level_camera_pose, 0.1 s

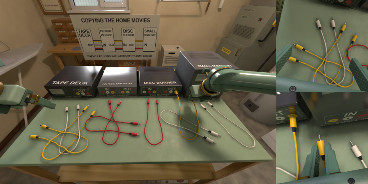R 286 392 396, -3 89 45, 100 -1 8, 12. L -365 282 247, 1 90 43, 100 -1 -1, 110. Base. Head 0 41. Camera 454, 0 66 75, 100 0 0
R572598349497589545600499508012 L409571312501590543600499499110 B500500500 E500500

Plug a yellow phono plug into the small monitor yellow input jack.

R577600352500589546600499502000
